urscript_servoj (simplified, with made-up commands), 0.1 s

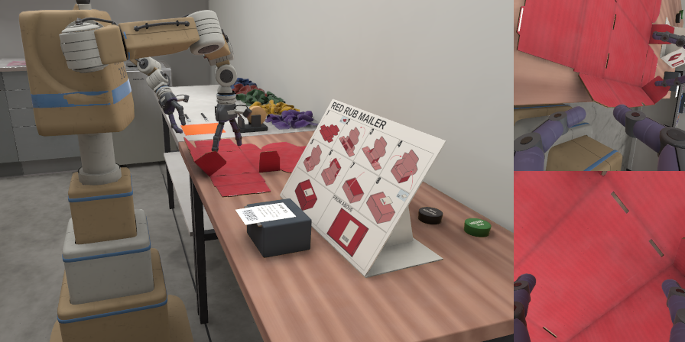R joints 98 -9 -114 70 -68 15 -53, 403 -34 67, 0 1 -100, -72 -69 0, 126, tips 0 -75 146, 0 74 147. L joints 68 83 -105 127 -18 8 -130, 291 229 81, 26 -75 -61, 20 -58 79, 28, tips 0 23 146, 0 -22 147. Torso joints 546. Base. Camera 95 -1381 502, 27 90 -35, 96 -29 0
right: servoj([1.7120, -0.1581, -1.9938, 1.2238, -1.1834, 0.2679, -0.9293])
right: rq_move(0)
right: set_thumb([0.000, -0.075, 0.146])
right: set_index([0.000, 0.074, 0.147])
left: servoj([1.1872, 1.4446, -1.8401, 2.2160, -0.3089, 0.1416, -2.2606])
left: rq_move(199)
left: set_thumb([0.000, 0.023, 0.146])
left: set_index([0.000, -0.022, 0.147])
set_torso([0.546])
set_base([0.000, 0.000, 0.0000])

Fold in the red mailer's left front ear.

right: servoj([1.6842, -0.1679, -2.0117, 1.2010, -1.1659, 0.2553, -0.9377])
left: rq_move(198)
set_base([0.000, 0.000, 0.0002])
